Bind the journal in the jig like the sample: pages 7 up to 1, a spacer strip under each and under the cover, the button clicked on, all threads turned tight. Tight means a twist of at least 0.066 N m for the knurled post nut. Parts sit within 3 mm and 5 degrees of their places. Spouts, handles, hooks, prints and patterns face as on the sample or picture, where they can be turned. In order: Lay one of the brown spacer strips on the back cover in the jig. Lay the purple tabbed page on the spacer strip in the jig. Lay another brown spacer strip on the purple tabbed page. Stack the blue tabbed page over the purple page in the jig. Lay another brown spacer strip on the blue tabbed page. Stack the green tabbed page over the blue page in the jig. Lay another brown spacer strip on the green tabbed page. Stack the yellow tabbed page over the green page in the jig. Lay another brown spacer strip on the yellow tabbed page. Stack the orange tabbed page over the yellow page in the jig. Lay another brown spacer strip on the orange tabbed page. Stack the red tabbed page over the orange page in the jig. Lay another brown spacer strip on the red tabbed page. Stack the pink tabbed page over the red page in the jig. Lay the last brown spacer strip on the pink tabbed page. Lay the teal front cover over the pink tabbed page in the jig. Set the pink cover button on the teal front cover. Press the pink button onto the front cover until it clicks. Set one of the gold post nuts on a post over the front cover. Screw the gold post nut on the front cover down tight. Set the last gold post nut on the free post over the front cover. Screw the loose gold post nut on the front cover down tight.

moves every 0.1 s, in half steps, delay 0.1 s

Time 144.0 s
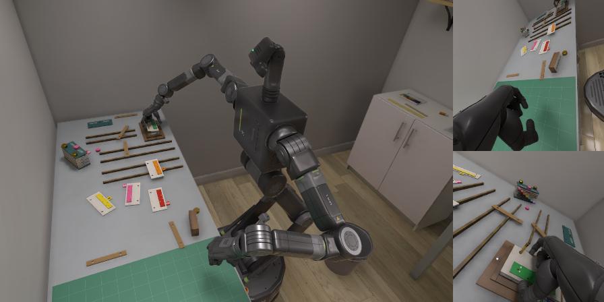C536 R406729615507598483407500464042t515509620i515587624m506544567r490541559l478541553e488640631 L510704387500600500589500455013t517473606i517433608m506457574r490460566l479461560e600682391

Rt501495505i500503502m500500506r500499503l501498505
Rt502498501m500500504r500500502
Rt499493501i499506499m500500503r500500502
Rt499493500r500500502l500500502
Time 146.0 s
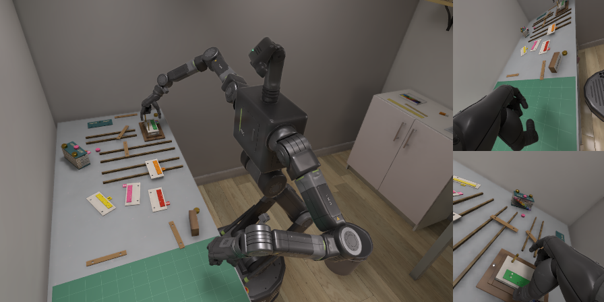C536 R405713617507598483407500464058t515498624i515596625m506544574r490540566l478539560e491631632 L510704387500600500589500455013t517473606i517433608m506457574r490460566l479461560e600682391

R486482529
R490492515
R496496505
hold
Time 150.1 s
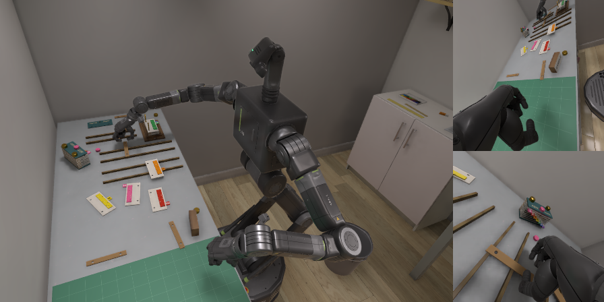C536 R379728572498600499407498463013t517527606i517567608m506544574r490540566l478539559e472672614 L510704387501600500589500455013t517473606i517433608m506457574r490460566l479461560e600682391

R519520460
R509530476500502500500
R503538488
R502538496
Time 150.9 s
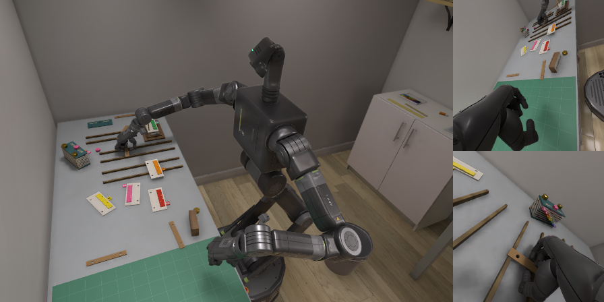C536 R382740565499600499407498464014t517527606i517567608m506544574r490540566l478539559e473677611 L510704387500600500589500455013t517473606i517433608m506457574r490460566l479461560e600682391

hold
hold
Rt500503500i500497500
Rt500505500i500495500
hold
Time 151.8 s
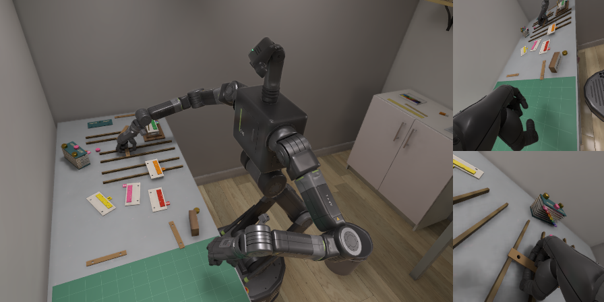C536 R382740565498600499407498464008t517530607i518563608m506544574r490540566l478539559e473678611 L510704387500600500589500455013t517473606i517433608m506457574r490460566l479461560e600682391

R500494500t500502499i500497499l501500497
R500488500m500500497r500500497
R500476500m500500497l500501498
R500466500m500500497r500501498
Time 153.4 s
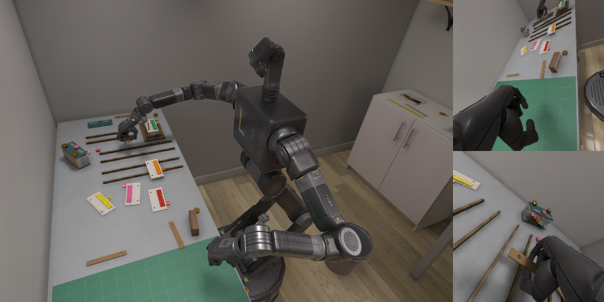C536 R386721575498600500406498465007t517531606i518562608m506544568r490541561l479540555e477664621 L510704387501600500589500455013t517473606i517433608m506457574r490460566l479461560e600682391

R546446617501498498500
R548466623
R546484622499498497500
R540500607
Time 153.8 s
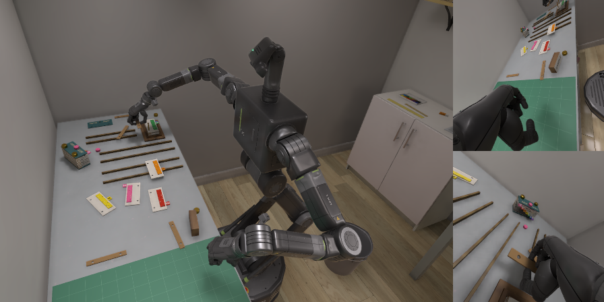C536 R396714599499600500407499463007t517531606i518562608m506544568r490541561l479540555e487638630 L510704387500600500589500455013t517473606i517433608m506457574r490460566l479461560e600682391

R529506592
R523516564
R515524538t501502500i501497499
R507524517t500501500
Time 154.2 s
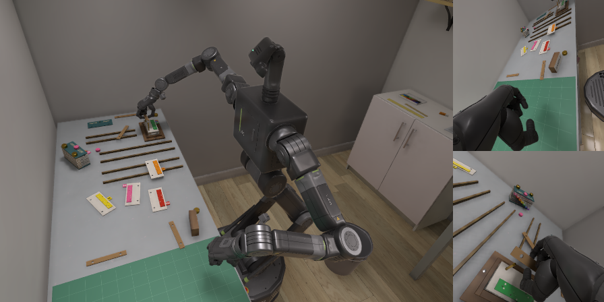C536 R401716613499600499407499463005t518532606i518560607m506544568r490541561l479540555e490631631 L510704387500600500589500455013t517473606i517433608m506457574r490460566l479461560e600682391

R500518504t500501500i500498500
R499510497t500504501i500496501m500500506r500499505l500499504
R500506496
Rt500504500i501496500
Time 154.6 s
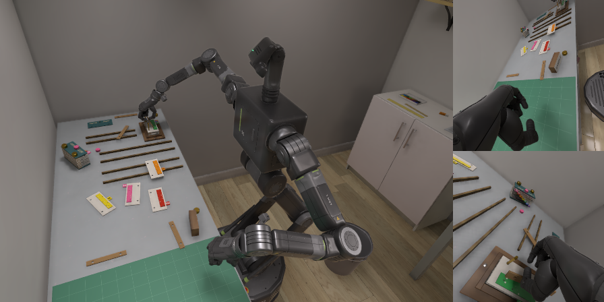C536 R401719614500600499407499463000t518535607i519556608m507543573r490540565l479539558e489633631 L510704387500600500589500455013t517473606i517433608m506457574r490460566l479461560e600682391

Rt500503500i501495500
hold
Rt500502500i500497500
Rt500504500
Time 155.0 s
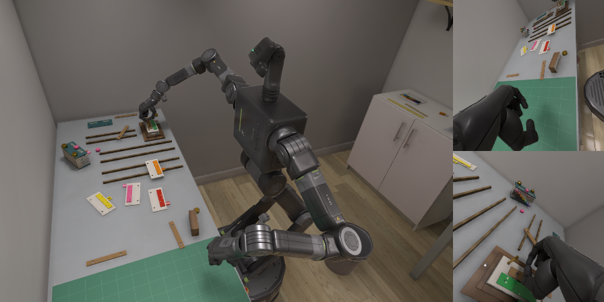C536 R401719614500600499407499463000t518538607i519552608m506544574r490540566l479539559e489633631 L510704387500600500589500455013t517473606i517433608m506457574r490460566l479461560e600682391

R499496497t500496500i499508500
R499492497t500490500i498513499
R498486499t499486499i498515499
R498478499
R498476504
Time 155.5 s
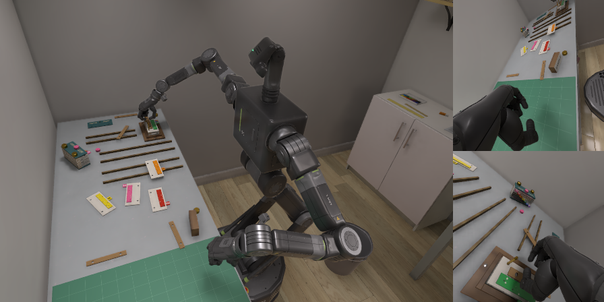C536 R401718614500600499407499463012t517528606i517566607m507544574r490540566l479539559e490631631 L510704387500600500589500455013t517473606i517433608m506457574r490460566l479461560e600682391

R495480511t500499500
R490488526500498500500
R484494543
R479498559499498502500
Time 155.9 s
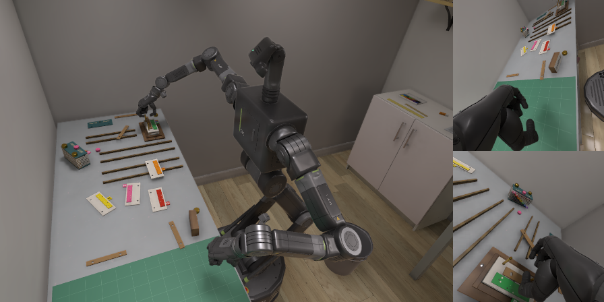C536 R400714618500600499407499462015t517526606i517568607m506544574r490540566l479539559e490632631 L510704387500600500589500455013t517473606i517433608m506457574r490460566l479461560e600682391

R474500568501496503500
R474500574
R474498569500496500500
R479500559
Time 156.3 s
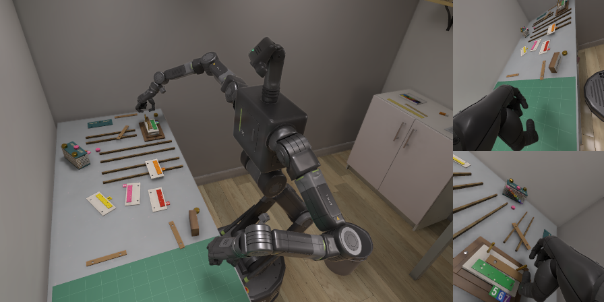C536 R395714632498600499408498461015t517526606i517568607m506544574r490540566l479539559e487641630 L510704387500600500589500455013t517473606i517433608m506457574r490460566l479461560e600682391

R485502541502498501500
R490508526
R495516511
R497526501500500500500
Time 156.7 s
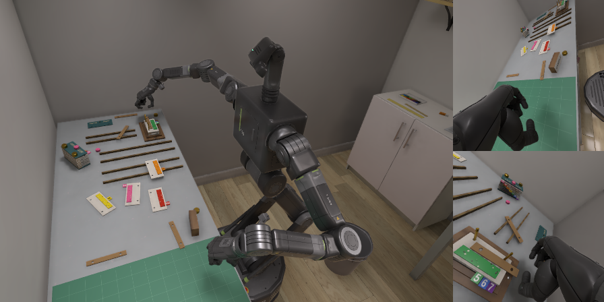C536 R392716640498600499409498459015t517526606i517568607m506544574r490540566l479539559e483648628 L510704387500600500589500455013t517473606i517433608m506457574r490460566l479461560e600682391

R499532497
R498530499
R499520497
R501510498
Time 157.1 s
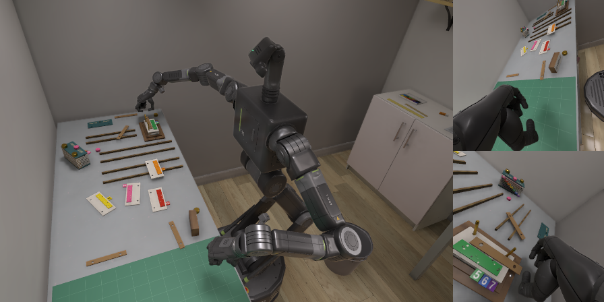C536 R392722641498600499409498459015t517526606i517568607m506544574r490540566l479539559e482652627 L510704387500600500589500455013t517473606i517433608m506457574r490460566l479461560e600682391

hold
hold
R498498499
hold
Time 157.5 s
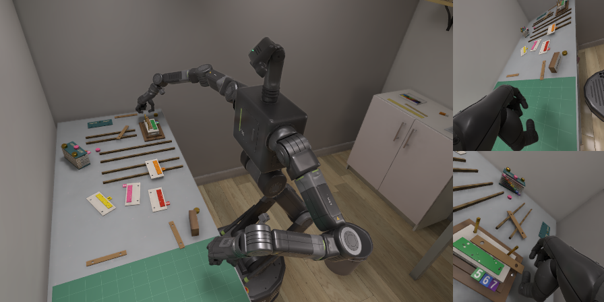C536 R392723641498600499409498459015t517526606i517568607m506544574r490540566l479539559e482652627 L510704387500600500589500455013t517473606i517433608m506457574r490460566l479461560e600682391

hold
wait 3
R500498496
hold
hold
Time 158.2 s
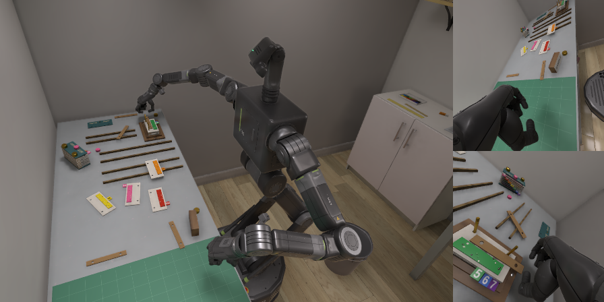C536 R392723640498600499409498459015t517526606i517568607m506544574r490540566l479539559e482652627 L510704387500600500589500455013t517473606i517433608m506457574r490460566l479461560e600682391

R499498497
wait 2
R503500495
R504504491
R504512491
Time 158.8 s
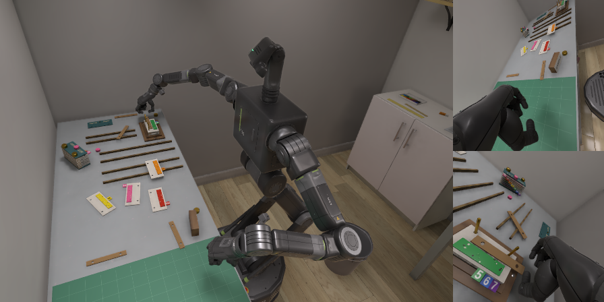C536 R393724640498600499409498459015t517526606i517568607m506544574r490540566l479539559e483651628 L510704387500600500589500455013t517473606i517433608m506457574r490460566l479461560e600682391

R503520495
R501528498
R499532497
R499530497
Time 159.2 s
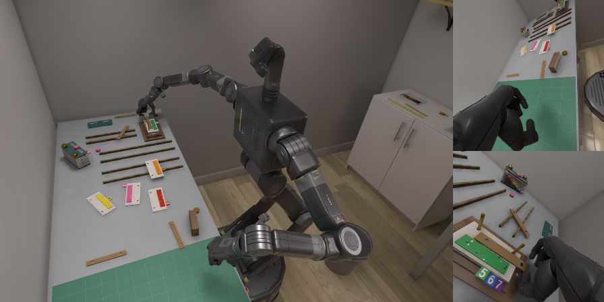C536 R393729639498600499409498459015t517526606i517568607m506544574r490540566l479539559e482654627 L510704387500600500589500455013t517473606i517433608m506457574r490460566l479461560e600682391

R499524497
R499516497
R499510497
hold
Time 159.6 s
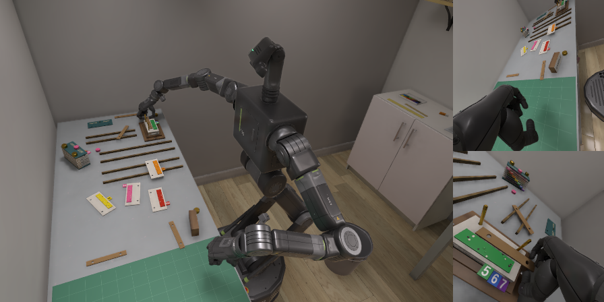C536 R393733639498600499409498459015t517526606i517568607m506544574r490540566l479539559e481657625 L510704387500600500589500455013t517473606i517433608m506457574r490460566l479461560e600682391

hold
hold
Rt500505500i500496500
hold
Ri500496500
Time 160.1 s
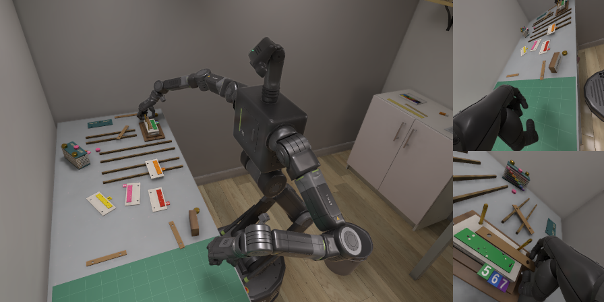C536 R393733639498600499409498459011t517529606i517566607m506544574r490540566l479539559e481657625 L510704387500600500589500455013t517473606i517433608m506457574r490460566l479461560e600682391

Ri500496500
Rt500501500i500496500
Rt500502500i500495500
Rt500499500i500499500
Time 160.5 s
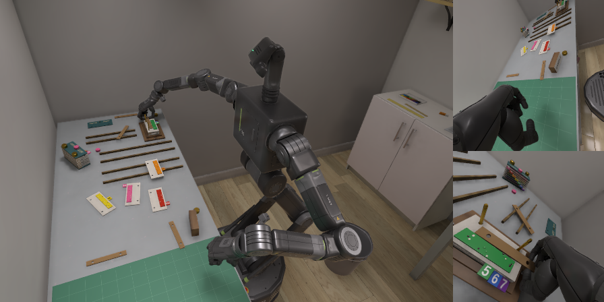C536 R393733639498600499409498459007t517530606i518562608m506544574r490540566l479539559e481657625 L510704387500600500589500455013t517473606i517433608m506457574r490460566l479461560e600682391

Rt501502498i501498498m500500498r500501498l500500498
Rt501503498i501497498m500500497r500500497l501500497
Rt501505498i501495498m500500497
R500496500m500500497r500500497l501501498
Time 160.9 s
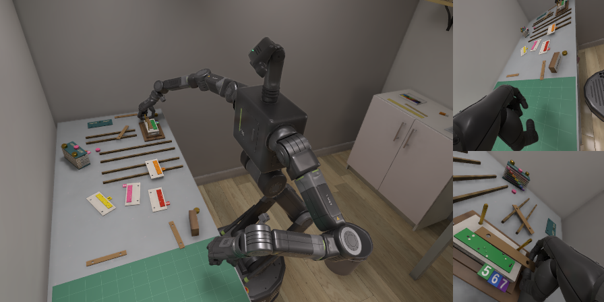C536 R393733639498600499409498459006t518531605i518561607m507544572r490540564l479539557e481657625 L510704387500600500589500455013t517473606i517433608m506457574r490460566l479461560e600682391

R501492498m500500497r500500497l500500498
R499482497m500500497l500500498
R499470497m500500497r500500497l500500498
R498462499
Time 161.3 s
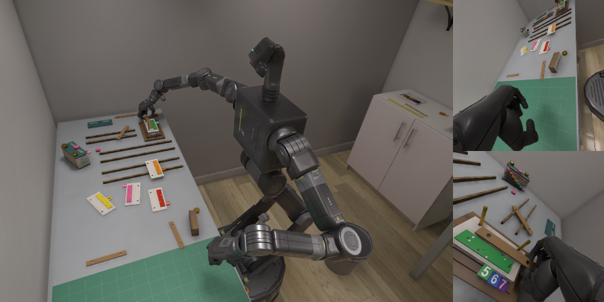C536 R393730639498600499409498459005t518532606i518561608m507544568r491540560l479540554e482655626 L510704387500600500589500455013t517473606i517433608m506457574r490460566l479461560e600682391

R500460500m500500497r500500497l500501498
R499466497
R499476497m500500497r499501498l500501498
R499488497
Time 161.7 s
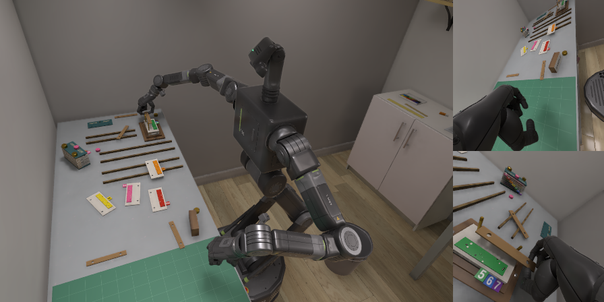C536 R393724639498600499409498459005t518532606i518561608m507544565r490540558l479541552e483651628 L510704387500600500589500455013t517473606i517433608m506457574r490460566l479461560e600682391

hold
R499496497t499503499m500501499r500502499l500501499
hold
hold
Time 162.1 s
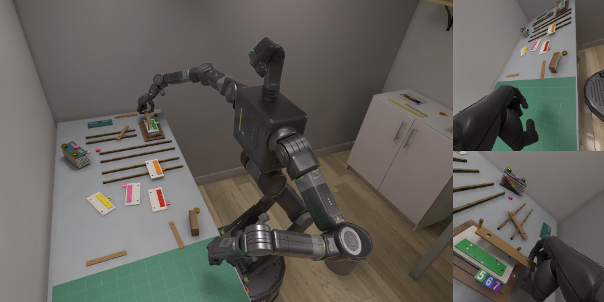C536 R393723639498600499409498459006t518532606i518561608m507545563r490542556l478542551e483651628 L510704387500600500589500455013t517473606i517433608m506457574r490460566l479461560e600682391

R499496497
R499490497
R499480497
R501474498
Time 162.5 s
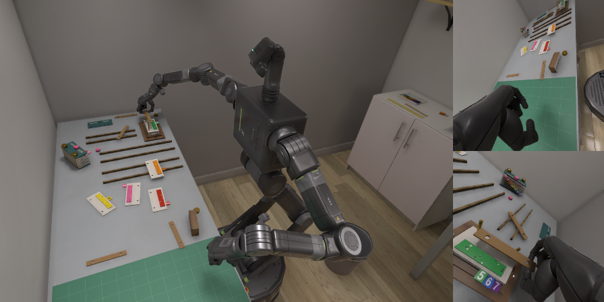C536 R393722639498600499409498459006t517532606i518561608m507545563r490543556l478542551e483649628 L510704387500600500589500455013t517473606i517433608m506457574r490460566l479461560e600682391

R501474498
R499478497
R498488490
R500494482
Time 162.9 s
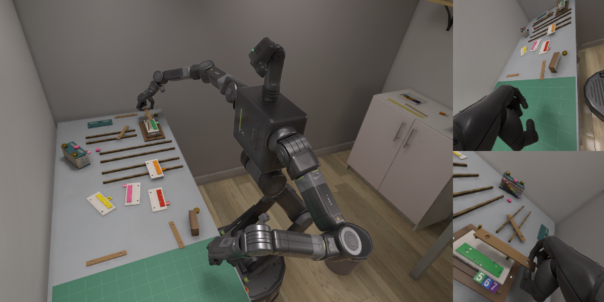C536 R393718639498600499409498459006t517532606i518561608m507545563r490543556l478542551e484647629 L510704387500600500589500455013t517473606i517433608m506457574r490460566l479461560e600682391

R501498474501500498500
R504498469
R504500469499502497500
R501502474
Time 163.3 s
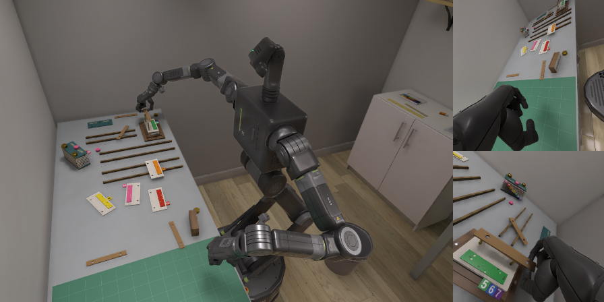C536 R394718633499600499408499460006t517532606i518561608m507545563r490543556l478542551e486644630 L510704387500600500589500455013t517473606i517433608m506457574r490460566l479461560e600682391

R500504482
R499506488
R498506495
R499504497
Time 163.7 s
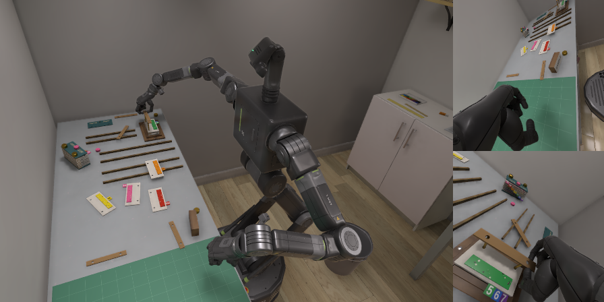C536 R394719631500600499408499460006t517532606i518561608m507545563r490543556l478542551e486644630 L510704387500600500589500455013t517473606i517433608m506457574r490460566l479461560e600682391

hold
hold
hold
hold
hold
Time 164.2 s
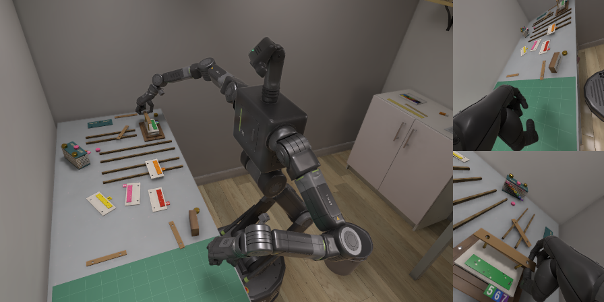C536 R394720631500600499408499460006t517532606i518561608m507545563r490543556l478542551e486644630 L510704387500600500589500455013t517473606i517433608m506457574r490460566l479461560e600682391

R496500498498502499500
R496500498496504498500
R496502498495506497500
R496500498495504497500
hold
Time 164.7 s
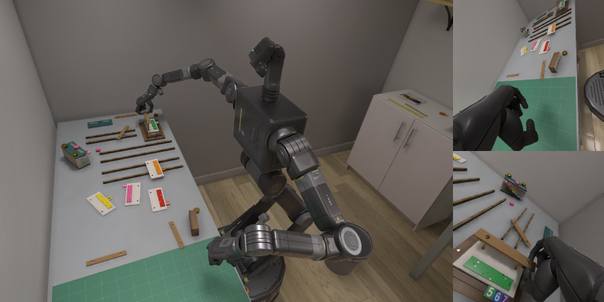C536 R393720631501600496407499463006t517532606i518561608m507545563r490543556l478542551e485646629 L510704387500600500589500455013t517473606i517433608m506457574r490460566l479461560e600682391

R497498496498502499500
R499500497
hold
hold
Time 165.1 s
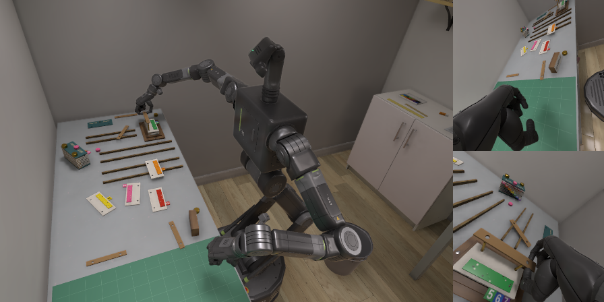C536 R393720631501600494407499464006t517532606i518561608m507545563r490543556l478542551e485646629 L510704387500600500589500455013t517473606i517433608m506457574r490460566l479461560e600682391

hold
R501498498
hold
R503498499
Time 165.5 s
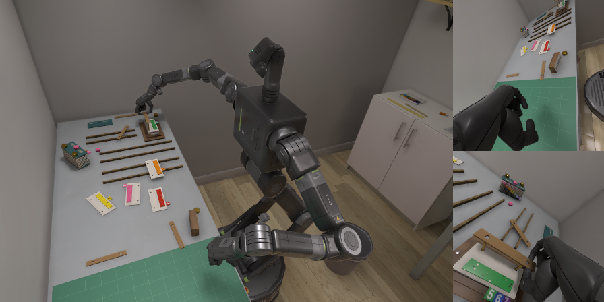C536 R393720631501600495407499464006t517532606i518561608m507545563r490543556l478542551e485646629 L510704387500600500589500455013t517473606i517433608m506457574r490460566l479461560e600682391

R501498498502502501500
R501502498
R499506497t501503499
R497508496
